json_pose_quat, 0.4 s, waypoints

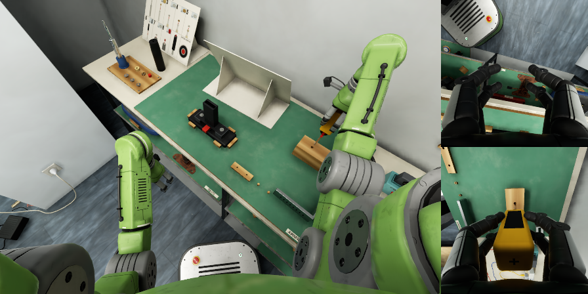R 483 -426 257, 0 2 -100, 68 -74 -1, 30, tips 18 -23 146, 18 24 146, -18 26 146, -18 -25 145. L 402 196 78, 0 0 -100, 55 83 0, 46, tips 18 31 147, 18 -31 147, -18 -31 147, -18 31 146. Base. Camera 100 -8 814, 50 -5 -86, -10 -99 0
{"right": {"position": [0.483, -0.426, 0.257], "rotation": [0.008, -0.932, -0.363, -0.003], "gripper": 0.030, "thumb": [0.018, -0.023, 0.146], "index": [0.018, 0.024, 0.146], "middle": [-0.018, 0.026, 0.146], "ring": [-0.018, -0.025, 0.145]}, "left": {"position": [0.402, 0.196, 0.078], "rotation": [0.000, -0.288, -0.957, 0.000], "gripper": 0.046, "thumb": [0.018, 0.031, 0.147], "index": [0.018, -0.031, 0.147], "middle": [-0.018, -0.031, 0.147], "ring": [-0.018, 0.031, 0.146]}, "base": [0.000, 0.000, 0.000]}

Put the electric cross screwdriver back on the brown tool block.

{"right": {"position": [0.484, -0.424, 0.245], "gripper": 0.016, "thumb": [0.018, 0.009, 0.131], "index": [0.021, -0.020, 0.121], "middle": [-0.015, -0.022, 0.117], "ring": [-0.015, 0.022, 0.116]}, "left": {"position": [0.402, 0.197, 0.078], "rotation": [0.000, -0.288, -0.958, 0.000], "index": [0.018, -0.032, 0.147]}}
